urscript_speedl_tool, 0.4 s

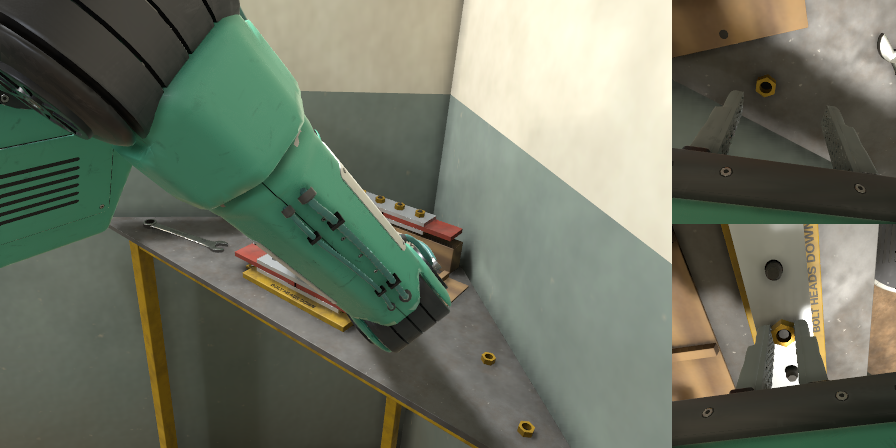R -54 487 823, -1 100 0, -61 0 -79, 18. L -172 495 1071, 0 100 0, -88 0 -48, 68. Base. Camera 1403, 2 45 89, 100 -4 0

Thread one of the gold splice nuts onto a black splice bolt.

speedl(in_tool([0.001, -0.001, 0.000, 0.00, 0.00, 0.01]), a=5) # right
rq_move(187) # right
speedl(in_tool([0.000, 0.000, 0.000, 0.00, 0.00, 0.00]), a=5) # left
rq_move(98) # left
set_base([0.000, 0.000, 0.000])
